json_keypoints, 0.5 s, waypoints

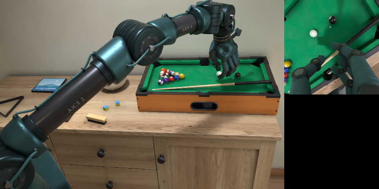R 856 72 159, 21 8 -97, 11 -99 -5, 30, tips 0 -25 144, 35 7 148, 12 23 146, -12 22 146, -35 7 148. Camera 77 -590 727, 42 72 -55, 82 -57 -11
{"arm": {"points": [830.0, 62.9, 275.5, 853.0, 96.7, 160.0, 858.3, 47.5, 157.3], "thumb": [0.0, -25.2, 144.2], "index": [34.5, 6.7, 147.8], "middle": [11.5, 22.8, 146.3], "ring": [-11.5, 22.4, 146.4], "little": [-34.5, 6.7, 147.9]}}

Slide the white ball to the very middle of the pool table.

{"arm": {"points": [831.2, 76.1, 275.2, 847.3, 104.6, 157.1, 877.9, 65.4, 162.4], "thumb": [0.0, -25.4, 144.3], "index": [34.5, -10.4, 137.6], "middle": [11.5, 23.2, 146.4], "ring": [-11.5, 23.3, 146.5], "little": [-34.5, -10.3, 137.7]}}
